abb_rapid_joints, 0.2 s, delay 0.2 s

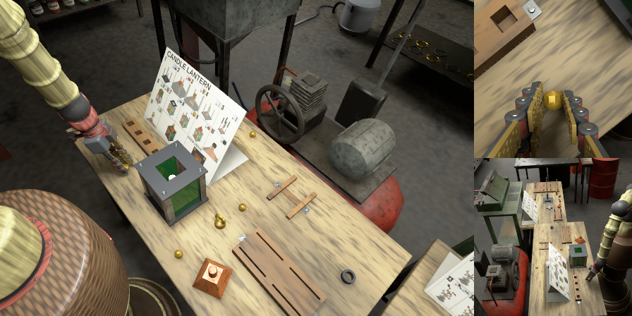R joints -38 8 78 78 -44 21 127, 402 209 34, 16 -19 -97, -73 -68 1, 24. Torso joints 361. Camera 139 -423 863, 51 34 -79, 61 -79 6
MoveAbsJ [-38.4,7.7,78.2,77.5,-43.5,21.0,127.1], vmax, fine, tool0;
g_MoveTo 24.1;
Set_torso [361.2];

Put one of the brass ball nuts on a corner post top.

MoveAbsJ [-29.8,20.1,55.3,93.3,-8.8,11.1,86.0], vmax, fine, tool0;
g_MoveTo 19.5;
